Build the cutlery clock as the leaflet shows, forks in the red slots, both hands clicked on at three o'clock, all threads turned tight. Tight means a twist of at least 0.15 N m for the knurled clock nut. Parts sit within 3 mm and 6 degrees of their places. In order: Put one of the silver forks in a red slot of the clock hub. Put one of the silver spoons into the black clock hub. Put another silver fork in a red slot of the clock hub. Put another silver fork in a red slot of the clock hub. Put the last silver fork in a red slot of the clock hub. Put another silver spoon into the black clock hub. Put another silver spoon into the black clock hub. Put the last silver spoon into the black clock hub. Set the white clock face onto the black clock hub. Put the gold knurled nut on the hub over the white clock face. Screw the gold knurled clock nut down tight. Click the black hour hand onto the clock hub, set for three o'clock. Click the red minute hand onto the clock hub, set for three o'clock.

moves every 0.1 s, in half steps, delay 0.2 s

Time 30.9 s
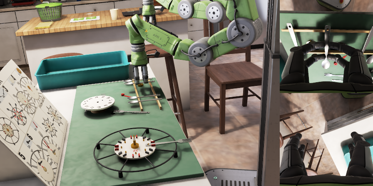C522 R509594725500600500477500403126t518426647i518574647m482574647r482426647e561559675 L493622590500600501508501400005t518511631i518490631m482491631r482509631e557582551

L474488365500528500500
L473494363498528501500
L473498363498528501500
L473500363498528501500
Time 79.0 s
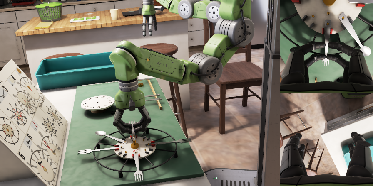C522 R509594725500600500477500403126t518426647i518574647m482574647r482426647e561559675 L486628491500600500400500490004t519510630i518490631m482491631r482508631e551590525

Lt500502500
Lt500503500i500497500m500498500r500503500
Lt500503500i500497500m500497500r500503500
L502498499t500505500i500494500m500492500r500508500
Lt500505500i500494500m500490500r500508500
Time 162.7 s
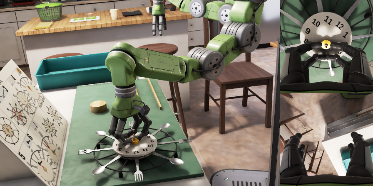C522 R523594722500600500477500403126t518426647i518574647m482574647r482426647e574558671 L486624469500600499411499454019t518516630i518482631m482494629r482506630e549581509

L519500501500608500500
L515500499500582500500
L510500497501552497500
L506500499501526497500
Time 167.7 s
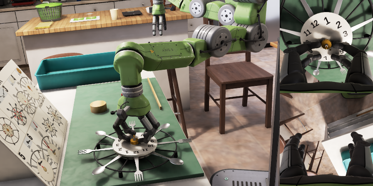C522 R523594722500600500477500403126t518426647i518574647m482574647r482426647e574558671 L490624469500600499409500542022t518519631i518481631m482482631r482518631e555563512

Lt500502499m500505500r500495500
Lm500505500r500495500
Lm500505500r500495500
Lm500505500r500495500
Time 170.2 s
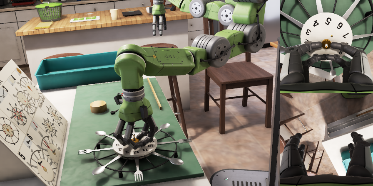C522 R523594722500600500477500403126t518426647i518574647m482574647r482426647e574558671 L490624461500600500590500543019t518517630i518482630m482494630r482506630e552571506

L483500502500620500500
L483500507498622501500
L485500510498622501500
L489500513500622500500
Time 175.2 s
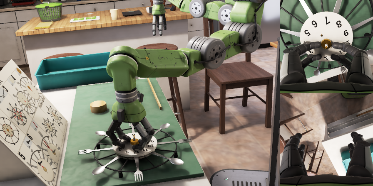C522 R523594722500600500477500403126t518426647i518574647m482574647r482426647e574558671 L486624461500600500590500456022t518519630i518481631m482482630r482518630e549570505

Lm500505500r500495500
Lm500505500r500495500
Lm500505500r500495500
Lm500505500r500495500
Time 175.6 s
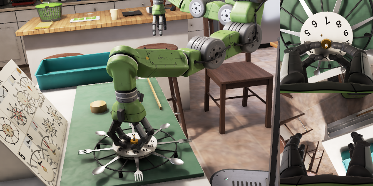C522 R523594722500600500477500403126t518426647i518574647m482574647r482426647e574558671 L486624461500600500590500456024t518520631i518480631m482487630r482512630e549570505

Lm500505500r500495500
Lm500505500r500495500
Lt500493498i500507497m500505497r500495497
Lt500488495i500514493m500511492r500489492
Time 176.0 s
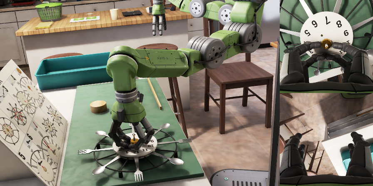C522 R523594722500600500477500403126t518426647i518574647m482574647r482426647e574558671 L486624461500600500590500456025t518521631i518480631m482493631r482507631e549570505

Lt500486494i500519490m500516488r500484488
hold
Lt500488494i500519491
Li500519490
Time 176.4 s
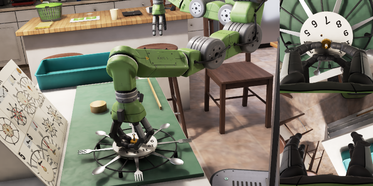C522 R523594722500600500477500403126t518426647i518574647m482574647r482426647e574558671 L487624461500600500590499456019t518517630i518482630m482494630r482506630e549570505

hold
hold
L498500501501516502500
L496500502501536502500
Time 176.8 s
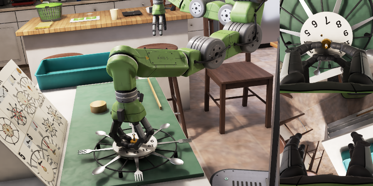C522 R523594722500600500477500403126t518426647i518574647m482574647r482426647e574558671 L487624461500600500590499456019t518517630i518482631m482494630r482506630e549570505

L492500506500566500500
L492500511498590501500
L491500514498608501500
L495502516500612500500
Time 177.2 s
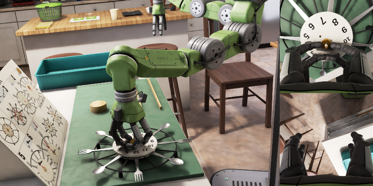C522 R523594722500600500477500403126t518426647i518574647m482574647r482426647e574558671 L485624462500600500571500429019t518517631i518482631m482494630r482506630e548572506

L498502517500604500500
L501502515500590500500
L504502512500570500500
L505502509500556500500
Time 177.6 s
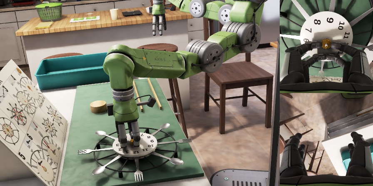C522 R523594722500600500477500403126t518426647i518574647m482574647r482426647e574558671 L484624465500600499504499400019t518517631i518482631m482494630r482506630e548575507

L504502507500548500500
L504504507500546500500
L505504506500548500500e500514504
L507504505502548499500
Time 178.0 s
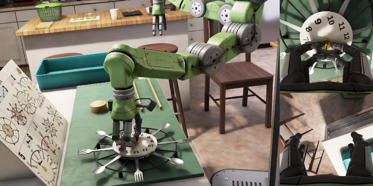C522 R523594722500600500477500403126t518426647i518574647m482574647r482426647e574558671 L484624466499600499465499406019t518517631i518482631m482494630r482506630e548576508

L507504505502542499500
L506504503500532500500
L505504502500520500500
hold
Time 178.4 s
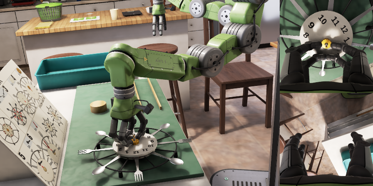C522 R523594722500600500477500403126t518426647i518574647m482574647r482426647e574558671 L485624468500600500438499421019t518517630i518482631m482494630r482506630e549578508

hold
L504504500500504500500
L504504500500512500500
L505504502502522499500
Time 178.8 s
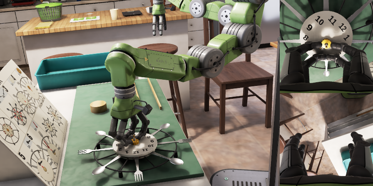C522 R523594722500600500477500403126t518426647i518574647m482574647r482426647e574559671 L485624468500600499433499426018t518517630i518482630m482494630r482506630e549579509

L505504502502530499500
L505504502500526500500
L505504502500518500500
hold
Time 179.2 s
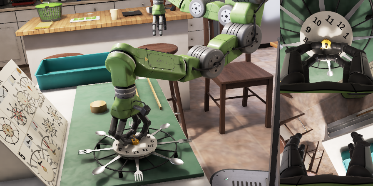C522 R523594722500600500477500403126t518426647i518574647m482574647r482426647e574559671 L485624468500600499422500437019t518517630i518482630m482494630r482506630e549579509

L504504498502504499500
hold
hold
L504504500500506500500
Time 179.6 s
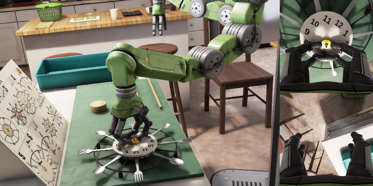C522 R523594722500600500477500403126t518426647i518574647m482574647r482426647e574558671 L486624469500600499419500442019t518517630i518482630m482494630r482506630e549580509

L504504500500514500500
L505504502500524500500t501487493i499518491
L507504501502530499500
L507504501502528499500
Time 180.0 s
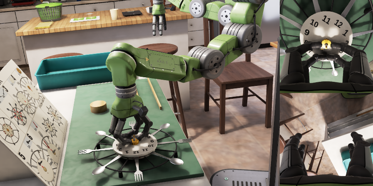C522 R523594722500600500477500403126t518426647i518574647m482574647r482426647e574558671 L486624469500600499415499447019t518517630i518482630m482494630r482506630e549580509

L506504499502520499500
hold
hold
hold
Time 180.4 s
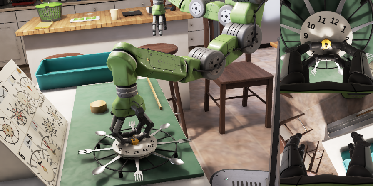C522 R523594722500600500477500403126t518426647i518574647m482574647r482426647e574558671 L486624469500600499408500461019t519517630i518481631m482494630r482506630e550581509

L502500499500500500500
hold
hold
hold
L502498499
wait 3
L502502499t499491495i500514493m500511493r500489493
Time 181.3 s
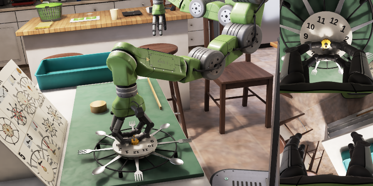C522 R523594722500600500477500403126t518426647i518574647m482574647r482426647e574558671 L486624469500600499408500461019t519516631i518481631m482494630r482506630e550580509

L504504500501500502500t500497498i500504498m500503498r500497498
L504506500t500501500i500499500m500498500r500502500
Lt500501500m500497500r500503500
Lt500502500i500497501m500496500r500504500
Lt500502500i500497500
Lt500506500i500494500m500492500r500508500
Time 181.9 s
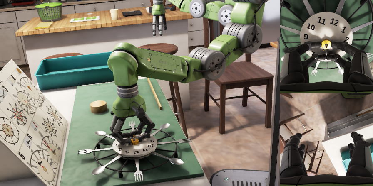C522 R523594722500600500477500403126t518426647i518574647m482574647r482426647e574559671 L487624469500600499408499461022t519518631i518480631m482492630r482508630e550581509

Lt500507500i500492500m500488501r500512501
Li500492500r500511501
Lt499501500i500496500m500495500r500505500
L502490499t499498500i500497500m500499500r500501500
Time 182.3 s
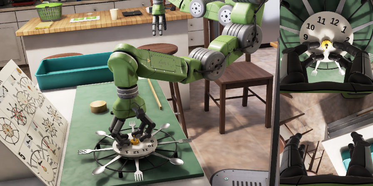C522 R523594722500600500477500403126t518426647i518574647m482574647r482426647e574558671 L487625469500600500408500461034t519524630i518475631m482483630r482517630e550581509

L502476499t499495500i500501500
L501460502500498500500i500504500
L500450504500494500500t500497500
L496452518500478500500i500505500
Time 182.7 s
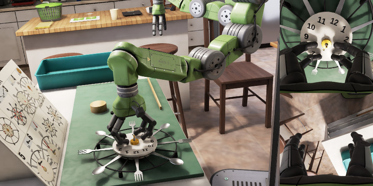C522 R523594722500600500477500403126t518426647i518574647m482574647r482426647e574558671 L487622469500600500408499461034t518522631i518472630m482480630r482520630e550579509

L490464537500454500500i500505500
L485480558500428500500t500501500i500501500m500501500r500499500
L477488573500408500500t500498498i500503498m500505498r500495498
L476492583502398499500t500499500i500502500m500500501r500500501
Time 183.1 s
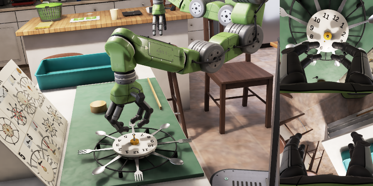C522 R523594722500600500477500403126t518426647i518574647m482574647r482426647e574558671 L485614474500600499419499441026t518520631i518478630m482480630r482520630e549573512

L475496586503392501500t500499499i500503499m500502499r500498499
L475498586501390502500t500501501i500501501m500497501r500503501
L474498584501390502500
L474498584501392502500m500498501r500502501
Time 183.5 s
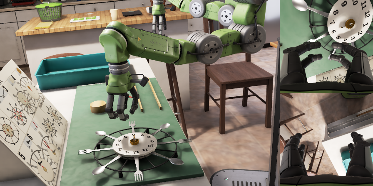C522 R523594722500600500477500403126t518426647i518574647m482574647r482426647e574558671 L479613491500600499479499402023t518519630i518480630m482482630r482518630e549568520

L474500584503392501500
L475502586503390501500
L474502584501390502500
L474506584501392502500e482484530
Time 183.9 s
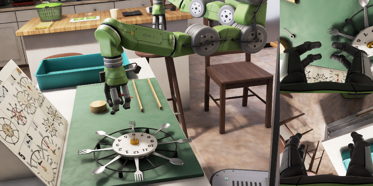C522 R523594722500600500477500403126t518426647i518574647m482574647r482426647e574558671 L474613509500600499553499415024t518520630i518480630m482480631r482520631e548562527

L475516581501396502500e479498529
Re498498501 L478530570503408501500e480516526
L484544556503426501500
L491544534501452502500
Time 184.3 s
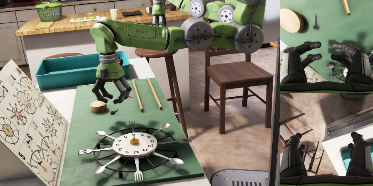C522 R523594722500600500477500403126t518426647i518574647m482574647r482426647e575558671 L468615526500600499596500474024t518520630i518480630m482480631r482520631e544561533

L497536515501476502500
L502520504
L503508501
L502500499
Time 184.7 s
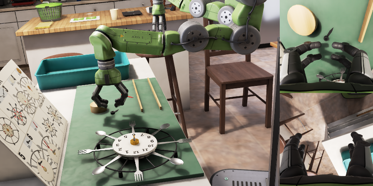C522 R523594722500600500477500403126t518426647i518574647m482574647r482426647e575558671 L466624532500600499600500504024t518520630i518480630m482480631r482520631e544564535

L502500499500500500500
Le496490500
L501504497500502500500
L500510496500506500500
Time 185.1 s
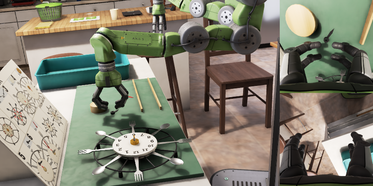C522 R523594722500600500477500403126t518426647i518574647m482574647r482426647e575558671 L466624532500600499600500504024t518520630i518480630m482480631r482520631e544564535

L500524496502508499500
L499532498502508499500
L501530497
L502522499
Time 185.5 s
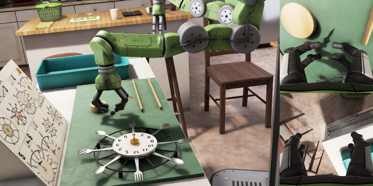C522 R523594722500600500477500403126t518426647i518574647m482574647r482426647e575558671 L466629532501600500600499499024t518520630i518480630m482480631r482520631e543565534

L502510499
hold
hold
Lt500496500i500503500m500504500r500496500
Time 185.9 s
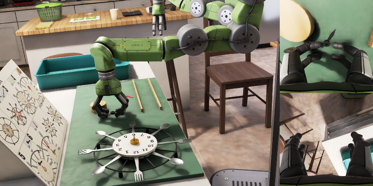C522 R523594722500600500477500403126t518426647i518574647m482574647r482426647e575558671 L466632532501600500600499498024t518520630i518480630m482480631r482520631e543566534

Lt500494500i500505500m500505500r500495500
Lm500505500r500495500
Lt500497500i500505500m500505500r500495500
Lt500498500i500505500m500505500r500495500
Lt500498500i500505500m500505500r500495500
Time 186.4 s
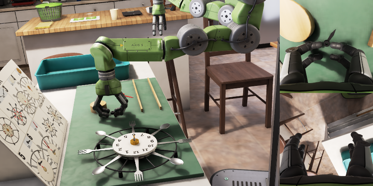C522 R523594722500600500477500403126t518426647i518574647m482574647r482426647e575558671 L465632532501600500600499498014t518515630i518484630m482485631r482515631e543566534

Lt500499500i500500501m500505500r500495500
Lt500502500i500499500m500505500r500495500
Lm500505500r500495500
Lt500499499i500502499m500501499r500499499
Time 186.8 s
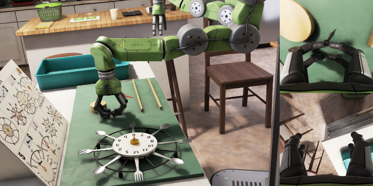C522 R523594722500600500477500403126t518426647i518574647m482574647r482426647e575558671 L465631532501600500600499498011t518514631i518487631m482490631r482510631e543566534

Lt500495498i500506497m500504497r500496497
Lt500493498i500509496m500506496r500494496
Lt500499500i500501500m500501500r500499500
Lt500497498i500505497m500504498r500496498
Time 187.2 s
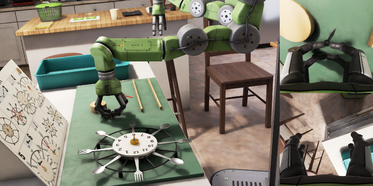C522 R523594722500600500477500403126t518426647i518574647m482574647r482426647e575558671 L465632532501600500600499498010t518514630i518487630m482493630r482507630e543566534

Lt500496498i500507496m500506497r500494497
Lt500494497i500508496m500507496r500493496
Li500509496m500508496r500492496
Lt500493497i500510495
Li500511494m500509495r500491495
L502498499
L502486499
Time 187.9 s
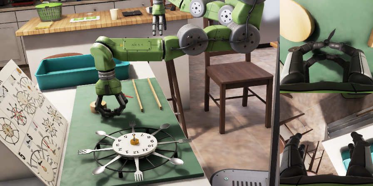C522 R523594722500600500477500403126t518426647i518574647m482574647r482426647e575558671 L466631532501600500600499498010t518513631i518487631m482494630r482506630e543566534

L503466496e500494500
L506436490500492500500e501486497
L511416478500480500500t500492495m500510494r500490494
L521408453500456500500
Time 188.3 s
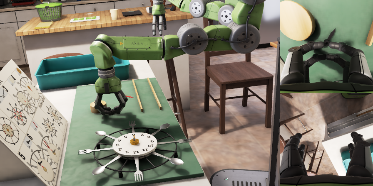C522 R523594722500600500477500403126t518426647i518574647m482574647r482426647e575558671 L466627532500600500600500499010t518513631i518487631m482494630r482506630e543565534

L532422427500432500500e516468474
L541442406500410500500e521490466
L545464393500398500500e521504462
L548482385499392498500
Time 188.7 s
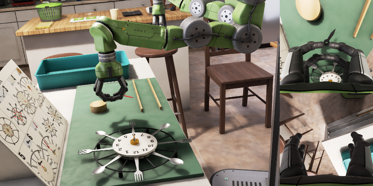C522 R523594722500600500477500403126t518426647i518574647m482574647r482426647e575558671 L470610521499600500594500534010t518513631i518487631m482494630r482506630e547559529

L548492385499390498500
L549498386500390500500
L550500388500390500500
L548504389500390500500
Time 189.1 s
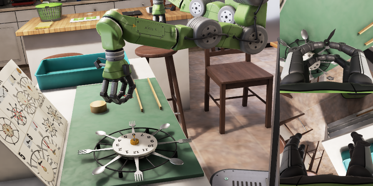C522 R523594722500600500477500403126t518426647i518574647m482574647r482426647e575558671 L479607498500600500544500590010t518513631i518487631m482494630r482506630e553557521

L545510393497396499500
L540518404497410499500
L532526424497428499500
L520528456498456501500
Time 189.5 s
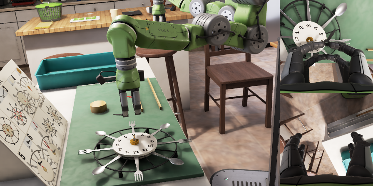C522 R523594722500600500477500403126t518426647i518574647m482574647r482426647e575558671 L489608476500600500470500596010t518513631i518487631m482494630r482506630e555554513

L510528481498478501500
L504520495
L502512499
hold
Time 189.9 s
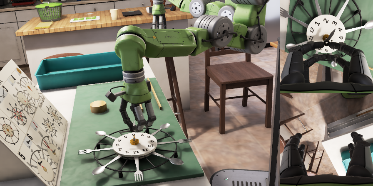C522 R523594722500600500477500403126t518426647i518574647m482574647r482426647e574558671 L492614467500600500444500583010t518513631i518487631m482494630r482506630e556556511

hold
hold
L504502503502498499500
L505504504
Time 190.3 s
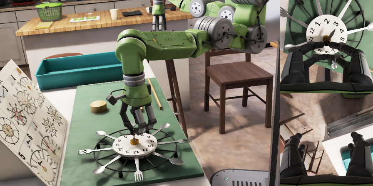C522 R523594722500600500477500403126t518426647i518574647m482574647r482426647e575558671 L492615467500600499445500583010t518513631i518487631m482494630r482506630e556556511

L504504503e497506499
hold
hold
hold
